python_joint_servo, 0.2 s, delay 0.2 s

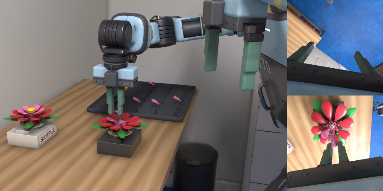R joints 102 12 -78 83 77 -97 -5, 521 -13 133, 1 2 -100, -96 28 0, 16. L joints 131 77 -72 130 -64 113 -107, 321 345 331, 1 0 -100, -25 97 0, 110. Torso joints 432. Base. Camera 475 902 470, -3 -95 -31, -100 3 2
right.servo_j([1.780, 0.207, -1.358, 1.445, 1.350, -1.687, -0.090])
right.gripper.move(0.016)
left.servo_j([2.281, 1.336, -1.255, 2.261, -1.116, 1.973, -1.861])
left.gripper.move(0.110)
torso.move(0.432)
base.move(0.000, 0.000, 0.000)

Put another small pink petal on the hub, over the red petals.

right.servo_j([1.770, 0.222, -1.378, 1.454, 1.347, -1.658, -0.090])
right.gripper.move(0.014)
left.servo_j([2.279, 1.336, -1.256, 2.261, -1.117, 1.972, -1.861])
